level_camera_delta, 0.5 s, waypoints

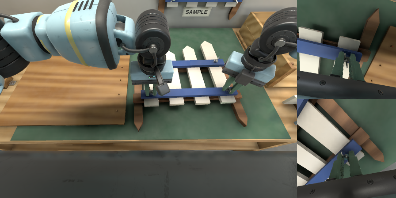R 278 378 259, -1 100 0, 86 1 -50, 13. L 9 376 245, 0 100 0, -100 0 -6, 13. Base. Head 0 60. Camera 1249, 0 87 50, 100 0 0

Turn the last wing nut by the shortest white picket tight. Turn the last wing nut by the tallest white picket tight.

R501499500499624500487 L500500500501623500487 B500500500
